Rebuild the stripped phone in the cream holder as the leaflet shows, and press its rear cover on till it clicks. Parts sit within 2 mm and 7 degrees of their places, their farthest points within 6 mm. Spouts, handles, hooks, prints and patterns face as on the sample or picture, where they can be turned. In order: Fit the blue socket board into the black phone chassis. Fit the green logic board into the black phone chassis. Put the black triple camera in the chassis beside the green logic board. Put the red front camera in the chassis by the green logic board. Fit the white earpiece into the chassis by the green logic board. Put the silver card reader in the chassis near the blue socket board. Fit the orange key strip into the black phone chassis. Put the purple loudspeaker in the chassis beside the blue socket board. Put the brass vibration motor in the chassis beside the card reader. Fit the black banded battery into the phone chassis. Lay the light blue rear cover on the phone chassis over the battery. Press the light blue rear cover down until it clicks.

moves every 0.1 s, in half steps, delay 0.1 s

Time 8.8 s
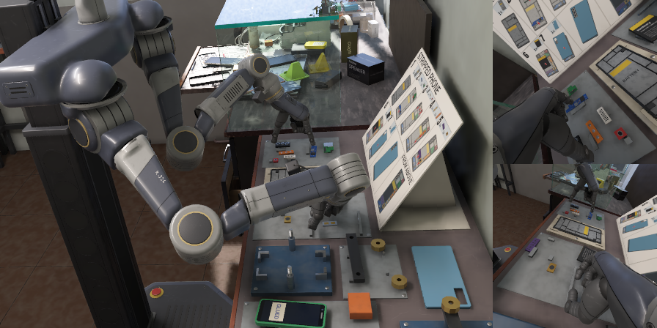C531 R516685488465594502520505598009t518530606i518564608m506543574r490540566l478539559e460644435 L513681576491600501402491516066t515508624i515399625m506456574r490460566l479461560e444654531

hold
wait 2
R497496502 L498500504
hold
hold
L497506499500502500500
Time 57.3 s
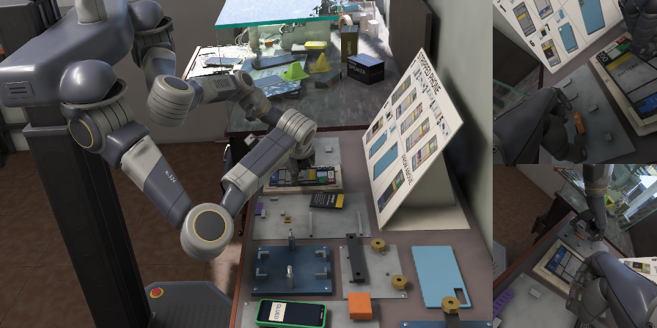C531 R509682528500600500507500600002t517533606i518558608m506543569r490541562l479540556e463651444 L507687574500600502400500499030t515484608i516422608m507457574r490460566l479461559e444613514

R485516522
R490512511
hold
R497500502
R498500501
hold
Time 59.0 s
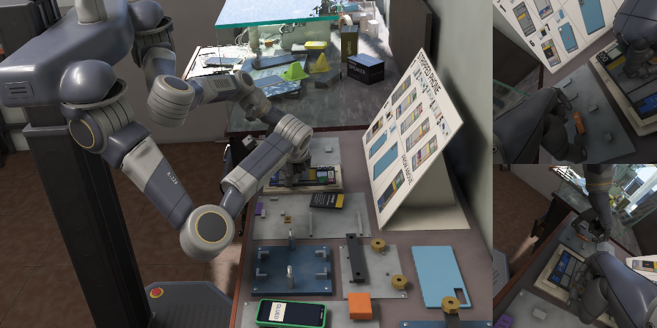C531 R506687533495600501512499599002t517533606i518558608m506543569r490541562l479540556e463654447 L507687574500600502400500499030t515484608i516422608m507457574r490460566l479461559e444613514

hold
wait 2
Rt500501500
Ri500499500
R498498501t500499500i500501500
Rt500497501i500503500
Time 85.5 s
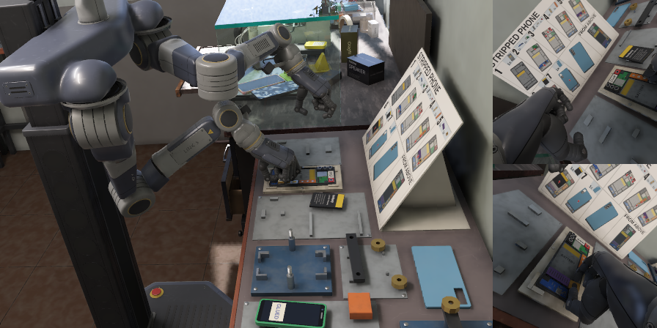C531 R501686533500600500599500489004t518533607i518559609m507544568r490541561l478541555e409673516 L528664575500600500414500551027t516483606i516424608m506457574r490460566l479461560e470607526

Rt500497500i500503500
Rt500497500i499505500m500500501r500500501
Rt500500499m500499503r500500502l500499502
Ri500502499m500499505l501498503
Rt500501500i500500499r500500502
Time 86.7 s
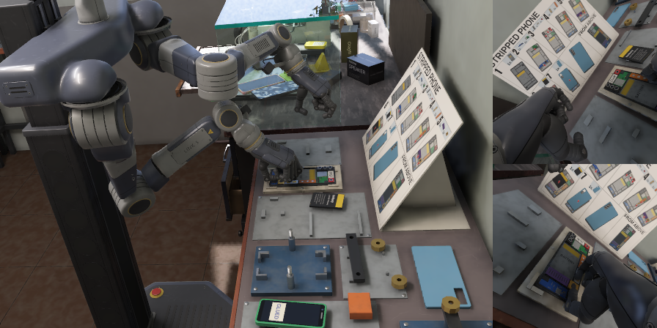C531 R502686533500600500599500489008t518531607i518564608m507543574r490541565l479539559e410673516 L528664575500600500414500551027t516483606i516424608m506457574r490460566l479461560e470607526

R497466499
R497474499
R499488498
R499496498
hold
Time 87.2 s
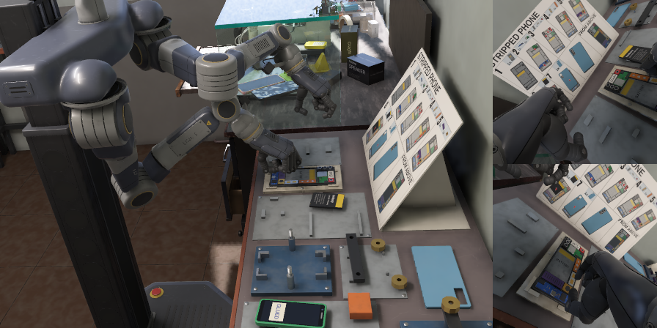C531 R501680533500600500599500489008t518531607i518564608m507543574r490541565l479539559e411670520 L528664575500600500414500551027t516483606i516424608m506457574r490460566l479461560e470607526

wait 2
Rt500497504i499504506m499500505
Rt500486514i500517515m498505523
Rt500473517i502531516m498528543
Rt500465511i507534508m501552543
Rt499472503i504520501m502551525
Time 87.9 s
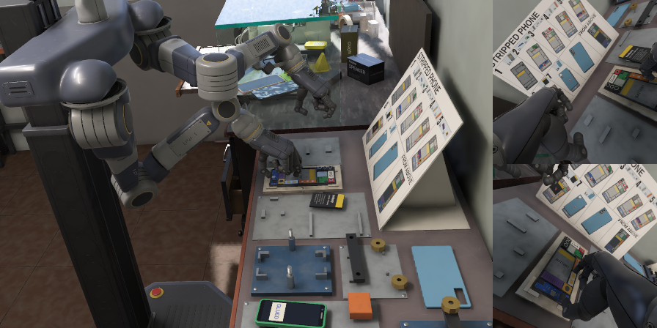C531 R501680533500600500599500489050t518510623i519591625m505558611r490541565l479539559e411670520 L528664575500600500414500551027t516483606i516424608m506457574r490460566l479461560e470607526

Rt498485498i504507499m501535506
Ri501502500m500517500
Ri501502500
Rt499499500
hold
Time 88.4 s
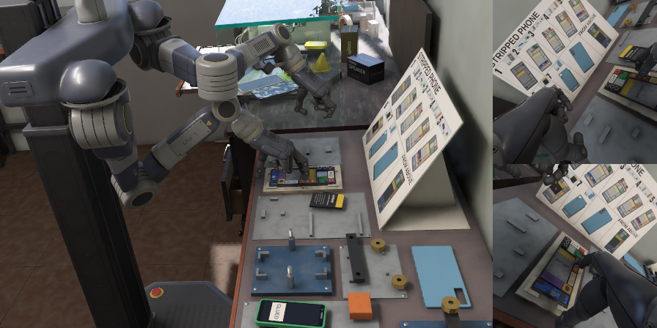C531 R501680533500600500599500489096t516489623i524606624m506606625r490541565l479539559e411670520 L528664575500600500414500551027t516483606i516424608m506457574r490460566l479461560e470607526

Rt500506502i500497501m500497500
R500498500t500517502i500489501m500489500
Ri500489500m500488500
Rt500510500i500491499m500488500
Rt500507499i500492499m500488500
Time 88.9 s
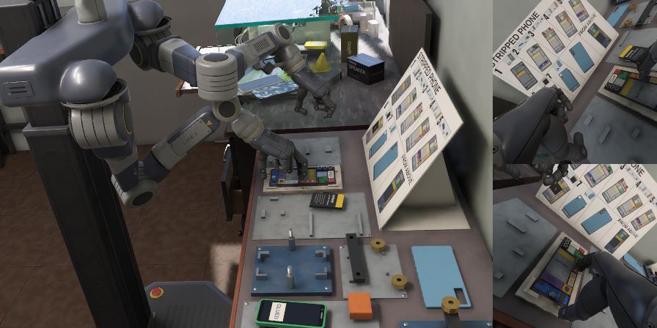C531 R502680533500600500599500489075t515503625i523592626m506595625r490541565l479539559e411670521 L528664575500600500414500551027t516483606i516424608m506457574r490460566l479461560e470607526

R497498499t500502500i500499500m500497500
Ri500498500m500499500
Rt500502500i500498500m500499500
Rt500505500i500496500m500496500r500500498l500501499
Rt500500499m500498500r500500501l500500501
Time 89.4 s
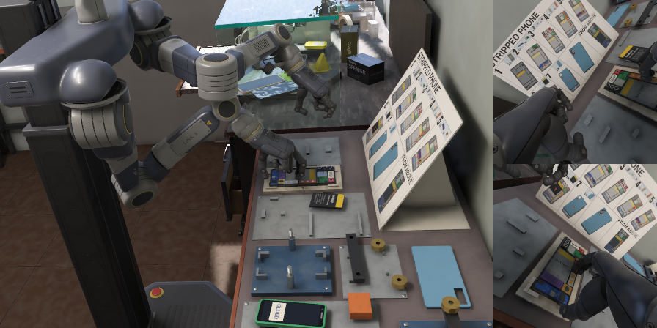C531 R502680533500600500599500489064t515508625i523587625m506588625r490541565l479539559e411670521 L528664575500600500414500551027t516483606i516424608m506457574r490460566l479461560e470607526

R502500496500498500500t500501500m500499500r500500501l501500500
R510500489500494500500t500499500m500499500l501500501e514504496
R516498485500490500500
R518498483500482500500
R518500483502476499500
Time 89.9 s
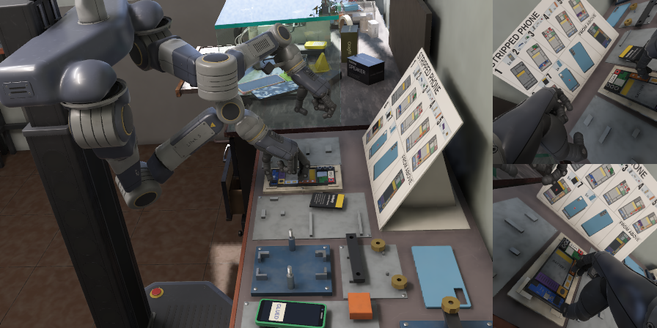C531 R504680531500600500600500495061t515509625i523585625m506585626r490541566l479539560e413670520 L528664575500600500414500551027t516483606i516424608m506457574r490460566l479461560e470607526

R517500482502472499500e516496506
R517500482500470500500e518488520
R517498482499470498500e521484525
R518500481501470497500e526482526
R520500482502470499500e531480525
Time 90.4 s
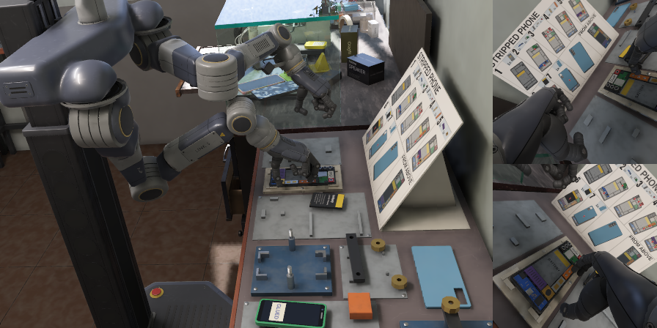C531 R510680526501600500597499523061t515509625i523585625m506585626r490541566l479539560e418668523 L528664575500600500414500551027t516483606i516424608m506457574r490460566l479461560e470607526

R518500483500470500500e537476524
R517498482499470498500e540474524
R515498483499472498500e541472526
R511500488500480500500e534466530
R511498488500486500500e530448545
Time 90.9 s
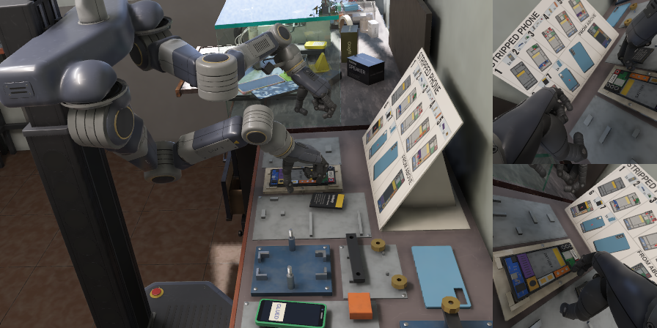C531 R515680521501600501587499548061t515509625i523585625m506585626r490541566l479539560e428662530 L528664575500600500414500551027t516483606i516424608m506457574r490460566l479461560e470607526

R515494486498490497500e534400573
R504498495499488498500e535360587
R492504505498488501500e522396555
R493502504e508458519
Re501494502
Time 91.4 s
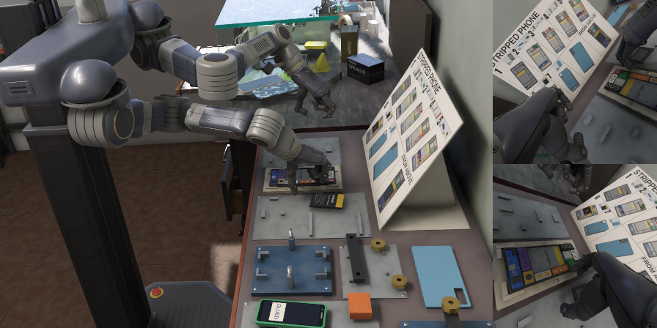C531 R517680520501600501582499557061t515509625i523585625m506585626r490541566l479539560e436637547 L528664575500600500414500551027t516483606i516424608m506457574r490460566l479461560e470607526

hold
hold
hold
Rt500507500i500493500m500492500
Rt500502500i500499500m500499500
Rt500507500i500497500m500497500r500500498l500500498
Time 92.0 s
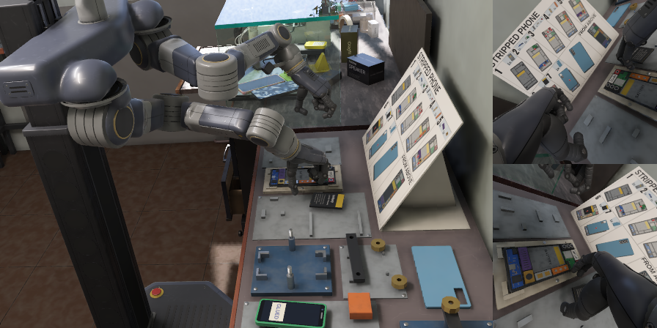C531 R517680520501600500582499557054t515512625i523581625m506581626r490541566l479539560e436636547 L528664575500600500414500551027t516483606i516424608m506457574r490460566l479461560e470607526

Rt500504500i500495500m500495500r500499500l499500500
Ri500495500m500495500r500500501l500500501
Rt499503500i500495500m500495500r500500501l500500501
Rt500504499i500498499m500498499l501500499
Rt500501500i500498500m500498500l501500500
Rt500502500i500498500m500498500
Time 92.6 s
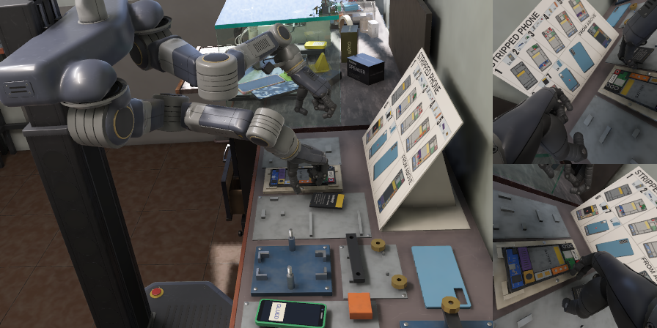C531 R517680520501600500582499557041t515519624i523575625m506575625r490540566l479539559e436636547 L528664575500600500414500551027t516483606i516424608m506457574r490460566l479461560e470607526

Rt499500500i500500501m501500500
hold
Rm500501500
hold
Rt500493500i500507499m500507500
Rt500490500i500510499m500510500e501508497
Re500516493
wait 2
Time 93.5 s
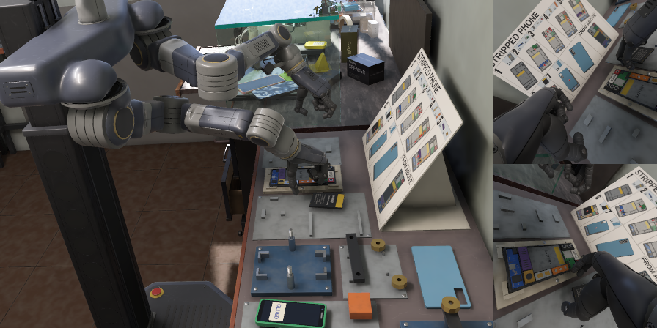C531 R517680520501600500582499557058t514511624i523584625m506584625r490540566l479539560e436638547 L528664575500600500414500551027t516483606i516424608m506457574r490460566l479461560e470607526

hold
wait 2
R483498489e495518492
R467498476e486540483
R450498461500502500500e477564469
R437498451e470574458
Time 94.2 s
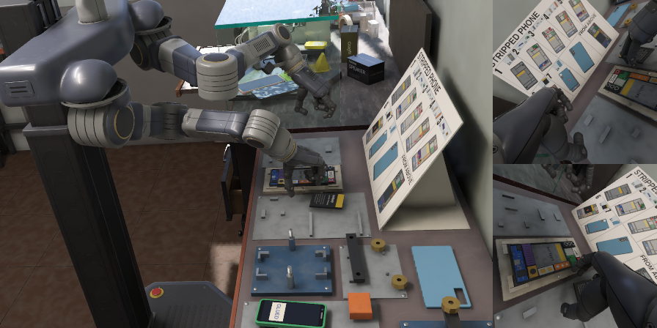C531 R513680518501600500582499557061t514509624i523585625m506585625r490540566l479539560e434642545 L529664575500600500414500551027t516483606i516424608m506457574r490460566l479461560e470607526

R428498445500502500500e472556465
R424498440501502502500e484530479
R423498441501502502500
R423498441
R423500441501502502500
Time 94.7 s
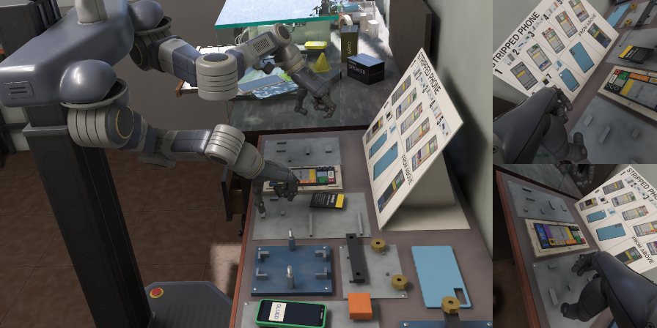C531 R494679502501600500583499555061t514509624i523585625m506585625r490540566l479539560e426655537 L528664575500600500414500551027t516483606i516424608m506457574r490460566l479461560e470607526

R423500441
R429500446499502503500e504530469
R438500452e486548449
R449500462499502503500e447574413
R460500471e420576390
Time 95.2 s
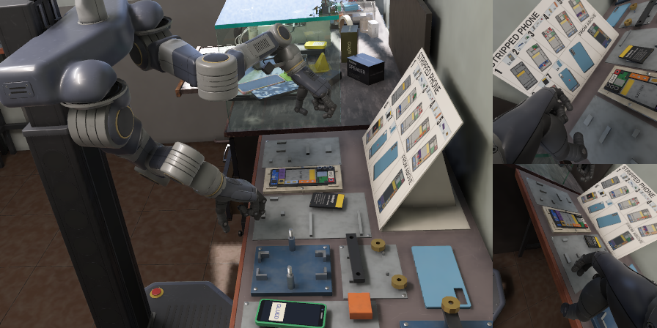C531 R474679487501600500584499554061t514509624i523585625m506585625r490540566l479539560e425664529 L528664575500600500414500551027t516483606i516424608m506457574r490460566l479461560e470607526

R476500482e443546420
Re482516469
hold
R499500503500500500500
hold
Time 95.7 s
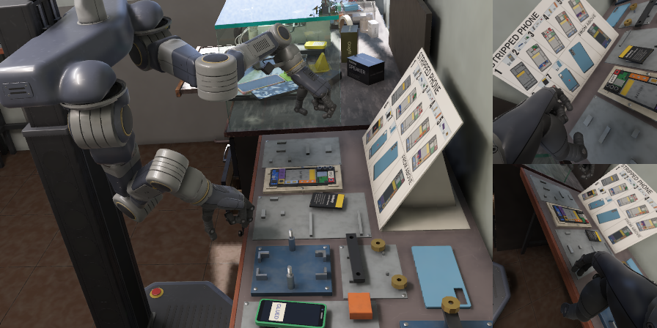C531 R469679483500600500585500553061t514509624i523585625m506585625r490540566l479539560e413674513 L528664575500600500414500551027t516483606i516424608m506457574r490460566l479461560e470607526

R500498500
R512498504500498500500e494510476
R528498513500496500500e486520449
R535498517499492498500e489524436
R537498516501490497500e498522427
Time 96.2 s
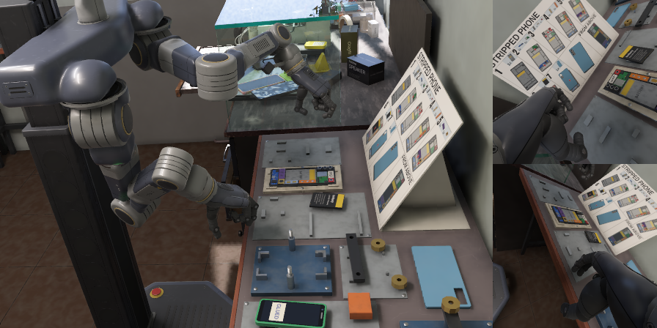C531 R472679484500600500584500555061t514509624i523585625m506585625r490540566l479539560e412676507 L528664575500600500414500551027t516483606i516424608m506457574r490460566l479461560e470607526

R537498516502488499500e500520409
R534498516502486499500e495516372
R535500517500486500500e494504331
R543500522500482500500e519484325
R555496526501478497500e548470358
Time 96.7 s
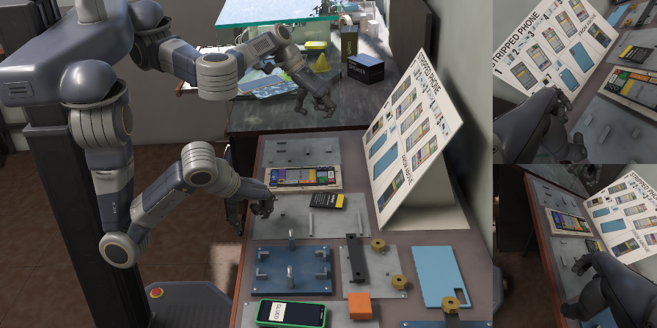C531 R483679489500600500577501564061t514509624i523585625m506585625r490540566l479539560e411681475 L528664575500600500414500551027t516483606i516424608m506457574r490460566l479461560e470607526

R562496529502476496500e567466398
R574496535502472496500e588460418
R586494539502468496500
R592494542502466496500
R591494543501464497500
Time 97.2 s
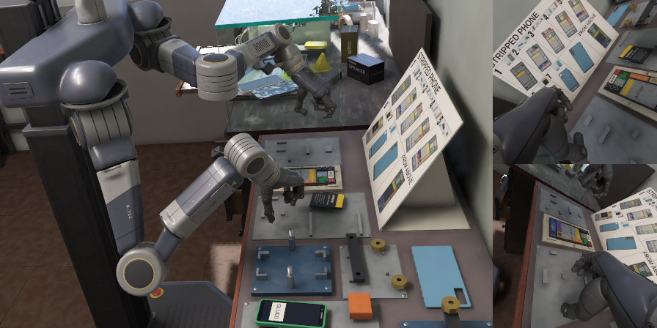C531 R502679497500600500558500582061t514509624i523585625m506585625r490540566l479539560e432670445 L528664575500600500414500551027t516483606i516424608m506457574r490460566l479461560e470607526

R587494541501466497500
R580494538502468496500
R568498534502474496500
R552504528502484496500
R530514516501492497500
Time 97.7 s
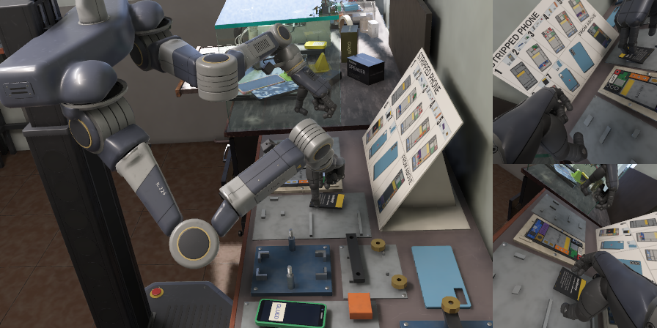C531 R525678507501600501531499595061t514509624i523585625m506585625r490540566l479539560e458656445 L529664575500600500414500551027t516483606i516424608m506457574r490460566l479461560e470607526

R512518507501496497500
R502512503
R498504501
hold
hold
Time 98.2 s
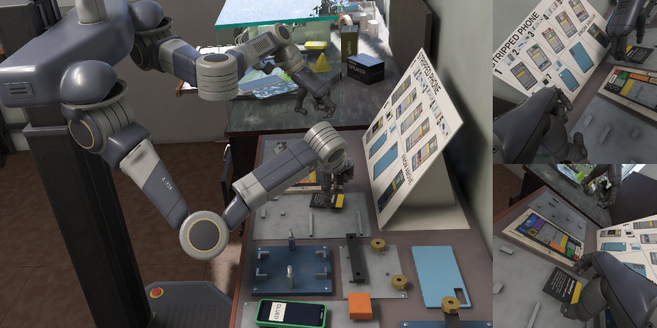C531 R529682509502600501527498596061t514509624i523585625m506585625r490540566l479539560e461655447 L528664575500600500414500551027t516483606i516424608m506457574r490460566l479461560e470607526

hold
hold
R498496501
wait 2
R498500501
R498506501
R498514501497500499500
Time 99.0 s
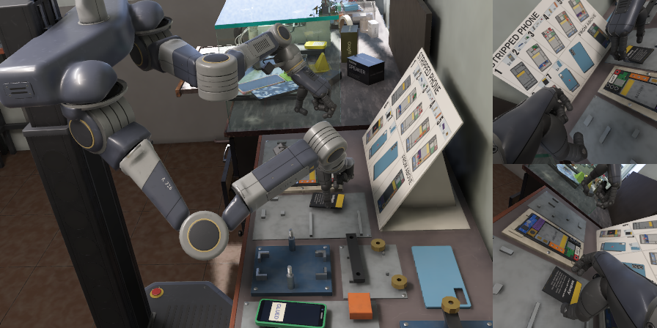C531 R529681509502600501527498596061t514509624i523585625m506585625r490540566l479539560e461655447 L528664575500600500414500551027t516483606i516424608m506457574r490460566l479461560e470607526

R497516502
R497512502
R498506501
hold
hold
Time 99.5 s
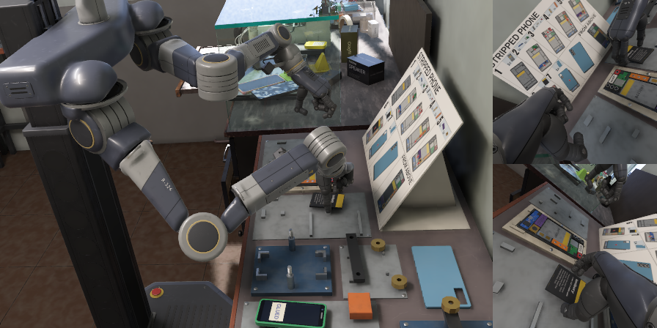C531 R529685509502600500527499596061t514509624i523585625m506585625r490540566l479539560e460656447 L528664575500600500414500551027t516483606i516424608m506457574r490460566l479461560e470607526

Rt501505500i500495500m500496500
Rt501506500i500494500m500490500
Rt500506500i500495500m500495500
Rt500499500i500495500m501500500
Rt500501500i500499500m500499499
Rt500506500i500498500m500496499r500500498l500500498
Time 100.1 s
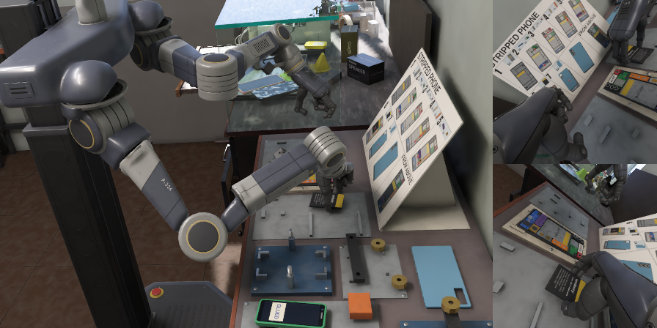C531 R529685509502600500527499596053t515512624i523580625m507580626r490540566l479539560e460656447 L528664575500600500414500551027t516483606i516424608m506457574r490460566l479461560e470607526

Rt501509499r500500497l500500497
Rr500500497
Rt500507500i500497500m500496500r500500497l500500497
Rt500506500r500500497
Rr500500497l500501498
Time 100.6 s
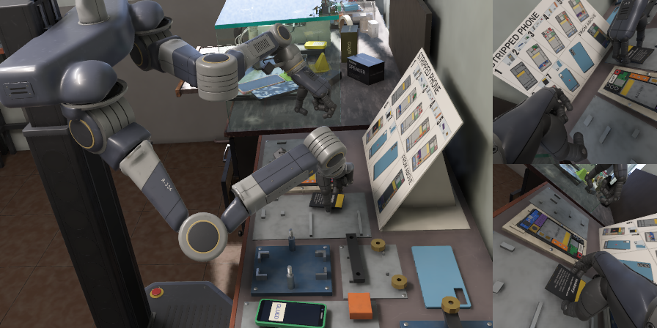C531 R529685509502600500527499596051t515513624i524580625m507580625r490540563l479539556e460656447 L528664575500600500414500551027t516483606i516424608m506457574r490460566l479461560e470607526

R498496501
R498486501e508488495
R498474501r500501499l500501498
R496466505
R492462513499498498500
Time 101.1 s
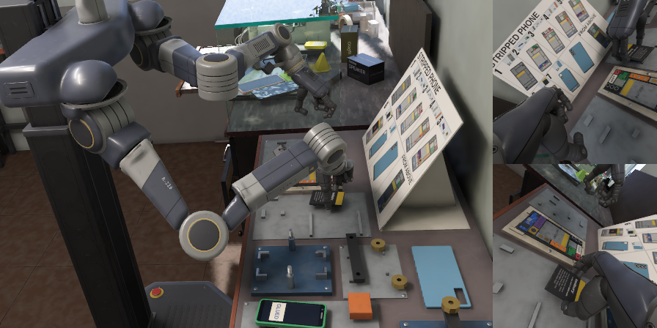C531 R529682509502600500527499596051t515513624i524579625m507579626r490540560l479540554e461654446 L528664575500600500414500551027t516483606i516424608m506457574r490460566l479461560e470607526

R485470532499494496500r499501499
R476480551499492491500
R468490564500490488500
R464496569498488487500
R466500568498488489500
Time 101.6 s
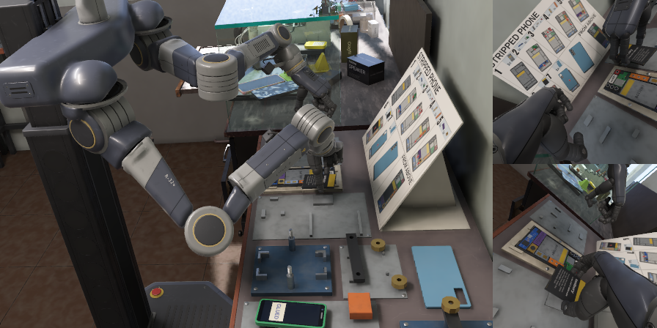C531 R525675519508600500521498598051t515513624i524579625m507579626r490542558l478541553e463654449 L528664575500600500414500551027t516483606i516424608m506457574r490460566l479461560e470607526

R470500560498488489500e508502516
R475502553498490489500e506502513
R476504544499492491500e504502514
R479508538500494493500
R484512530499496496500
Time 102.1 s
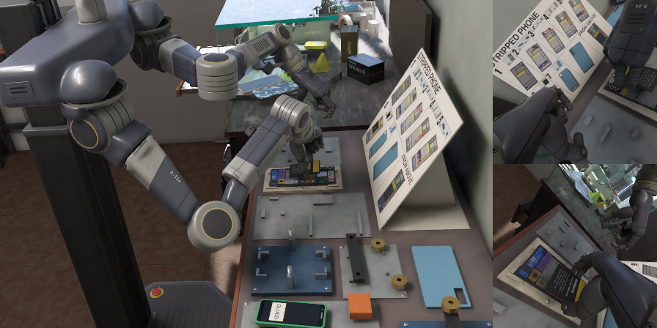C531 R517676535518598499511499599051t515513624i524579625m507579626r490542558l478541553e465655454 L528664575500600500414500551027t516483606i516424608m506457574r490460566l479461560e470607526

R490514521
R494512513
R494506506
hold
hold
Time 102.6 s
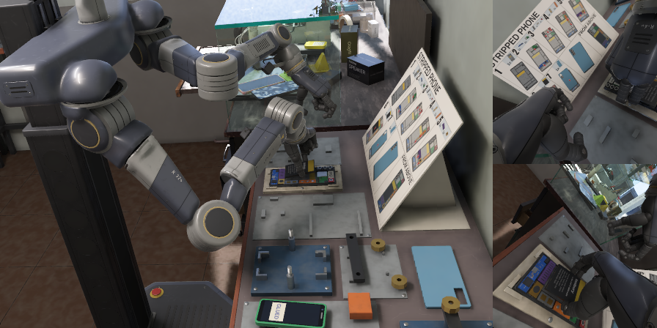C531 R515679541520598499509499600051t515513624i524579625m507579626r490542558l478541553e465657456 L528664575500600500414500551027t516483606i516424608m506457574r490460566l479461560e470607526

hold
R500506500500498500500
R501512502
R501510502500498500500
R498506501
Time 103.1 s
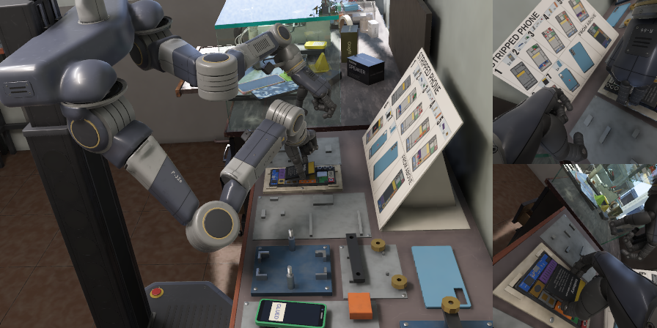C531 R515681541520598499508499600051t515513624i524579625m507579626r490542558l478541553e464657456 L528664575500600500414500551027t516483606i516424608m506457574r490460566l479461560e470607526

hold
hold
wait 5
Rt500505500i499498500m500497500
Rt500502500i500499500m500499500
Rt500499500i500501500m500501500
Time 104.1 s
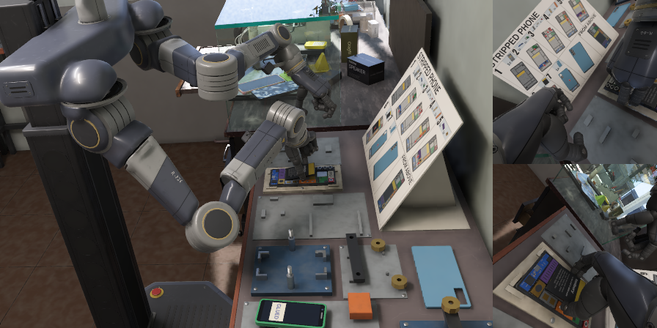C531 R515682541520598499508499600052t515512625i523580625m507579626r490542558l478541553e464658456 L528664575500600500414500551027t516483606i516424608m506457574r490460566l479461560e470607526

Rt500498500i500502500m500502500
Rt500498500i500503500m500503500
Rm500503500
R498498501r500498503l500500502
Rr500499505
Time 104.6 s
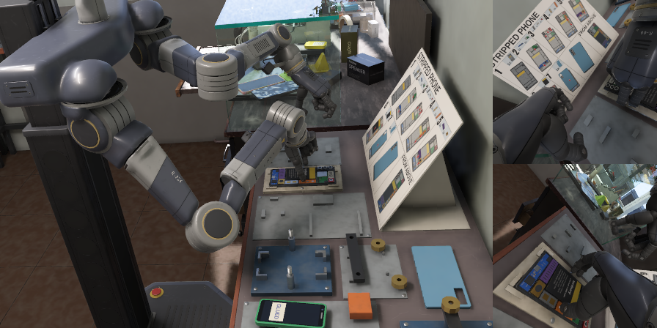C531 R515682541520598500508499600057t515510625i524583625m507583626r490542558l478541553e464658456 L528664575500600500414500551027t516483606i516424608m506457574r490460566l479461560e470607526

Rr500500504l501497503
Rr500500504l501498503
Rr500500502l501499503
R497496499t500501500r500500502l500500502
R497488499l500500502
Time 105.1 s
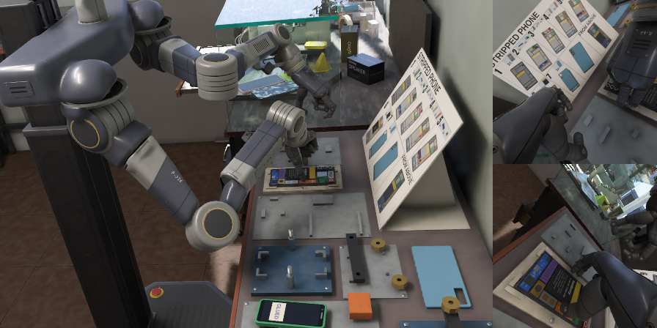C531 R515682541520598499508499600058t515510625i524583625m507583626r490540565l479539558e464658456 L528664575500600500414500551027t516483606i516424608m506457574r490460566l479461560e470607526

R498480501r500500501
R498484501
hold
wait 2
Rt500499500i500501500m500499499
Rt500495500i499506501m499491498
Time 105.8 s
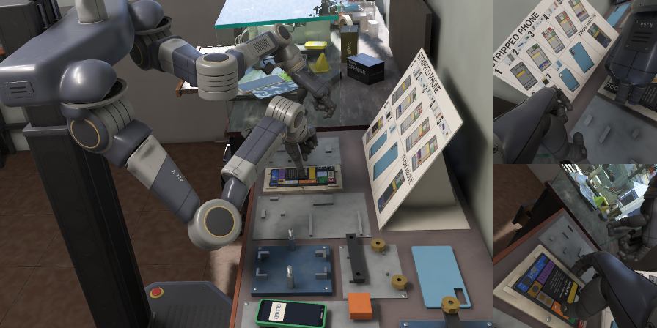C531 R515679541520598500508499600057t515511625i524583625m507583626r490540566l479539559e465656456 L528664575500600500414500551027t516483606i516424608m506457574r490460566l479461560e470607526

Rt500487501i496514501m498473483
Rt500482499i494519499m499466464
Rt500484498i494515497m501474455
Rt500490498i495507498
hold
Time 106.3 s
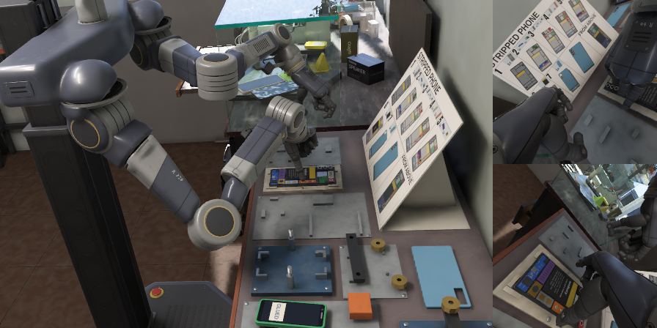C531 R515679541520598499508499600069t515490624i517603625m506545582r490540566l479539559e465656456 L528664575500600500414500551027t516483606i516424608m506457574r490460566l479461560e470607526

R498498501i499502499m500499496
hold
R498494494t500504501i500492501
R502482482
R504478459500506500500t500507501
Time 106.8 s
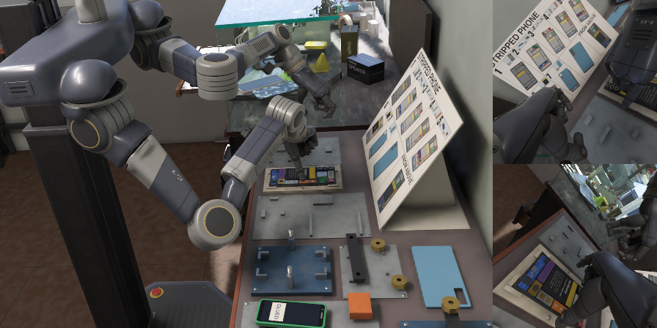C531 R515678539520598499508499600066t515490624i515600625m506543574r490540566l479539559e465656456 L528664575500600500414500551027t516483606i516424608m506457574r490460566l479461560e470607526

R509486430503518501500t500507501i500495501m500500499
R512494406504528499500t500503500i500500501m500501500e451518455
R516496396504538499500i500501500
R520498396506546501500m500500501
R526500397504548502500
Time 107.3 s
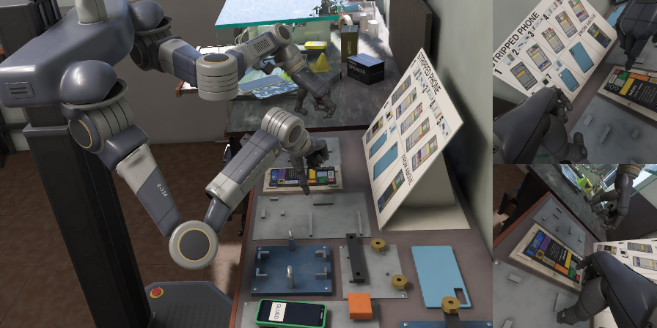C531 R519675516520598498533495594059t515496624i515597626m506544574r490540566l479539559e455660447 L528664575500600500414500551027t516483606i516424608m506457574r490460566l479461560e470607526

R532500400504546502500
R539500403505546504500
R544498404505546504500e485498484
R548498406505546504500e495492484
R555498409505546504500e506488487
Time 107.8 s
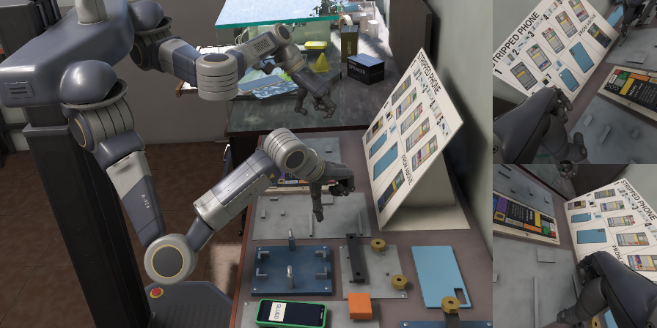C531 R530675488515599496571492570059t515496624i515597625m506544575r490540566l479539559e445663442 L528664575500600500414500551027t516483606i516424608m506457574r490460566l479461560e470607526

R563498413505546504500e517484489
R566498418505546504500e528478491
R570498421505546504500e534472494
R575498425505546504500e546466496
R578498430506546506500e555460500
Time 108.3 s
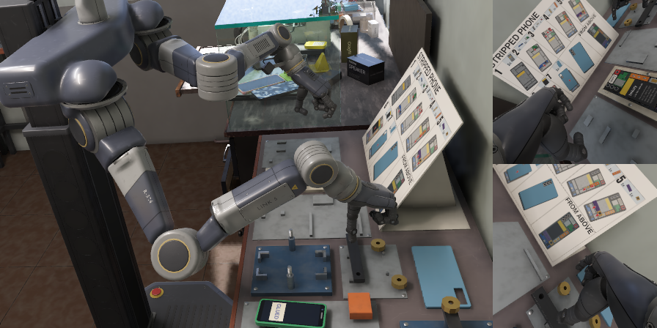C531 R548675464508600497595494532059t515496624i515597625m506544575r490540566l479539559e450658439 L528664575500600500414500551027t516483606i516424608m506457574r490460566l479461560e470607526

R581498435504546507500e562452507
R582500439503544505500e565448515
R573508447503536505500e560450518
R555522457502524503500e545462518
R537530469500512500500
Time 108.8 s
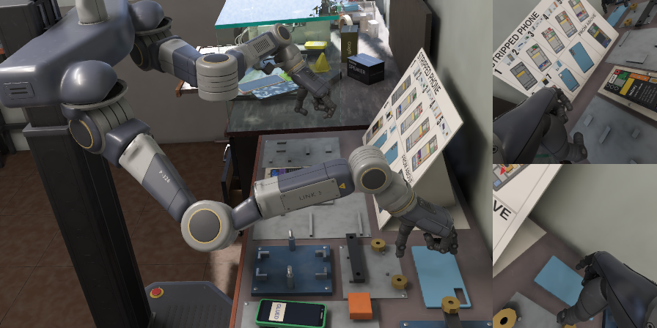C531 R570677446500600500600500493059t515496624i515597625m506544575r490540566l479539559e466645441 L528664575500600500414500551027t516483606i516424608m506457574r490460566l479461560e470607526

R518530483499504498500
R506522494
hold
hold
hold
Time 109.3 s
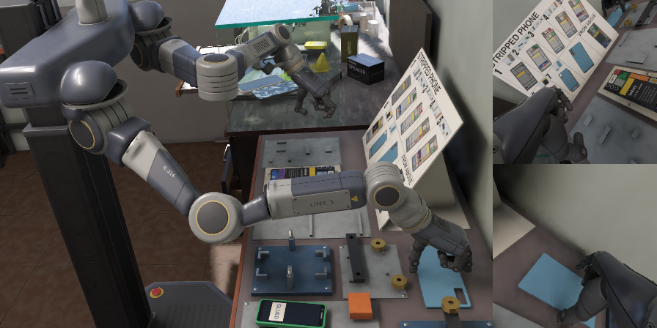C531 R574683442500600500599500490059t515496624i515597625m506544575r490540566l479539559e470642444 L528664575500600500414500551027t516483606i516424608m506457574r490460566l479461560e470607526

hold
hold
R499508503
R498516504
R498518504
R498516504498500501500
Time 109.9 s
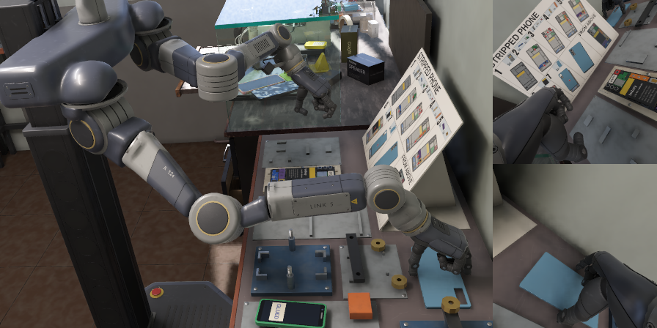C531 R574686443501600500599499490059t515496624i515597625m506544575r490540566l479539559e470643444 L528664575500600500414500551027t516483606i516424608m506457574r490460566l479461560e470607526

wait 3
Rt500505500i500495500
Rt500506500i500494500
Ri500493500
Rt500507500i500493500
R497504499t500507500
Rt500505501i500495501m500500499
Rm500500498r500500498l500501499
